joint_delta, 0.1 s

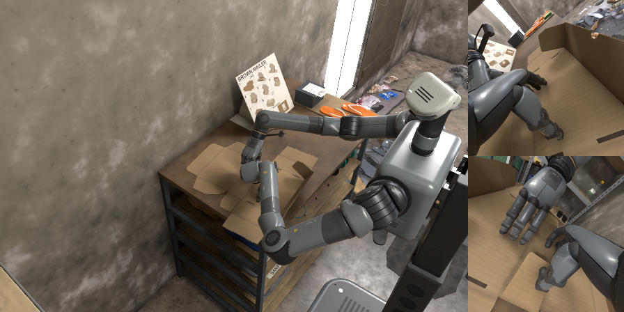R joints 53 17 -32 53 78 -77 -69, 640 -32 28, -1 6 -100, -6 100 6, 28, tips 17 16 107, 27 76 109, 6 44 75, -13 40 67. L joints 40 42 -53 99 76 -55 -33, 535 32 16, 2 -3 -100, -15 99 -3, 96, tips 17 12 122, 29 -106 123, 6 -107 125, -18 -107 121. Torso joints 717. Base. Camera -35 1011 1249, 44 -59 -68, -80 -59 0

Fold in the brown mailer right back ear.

R515475495446500519474501t501499500i500500500m500500500r500500500 L501490487476497494496491t500497501i500500500m500512503 T499 B500500500
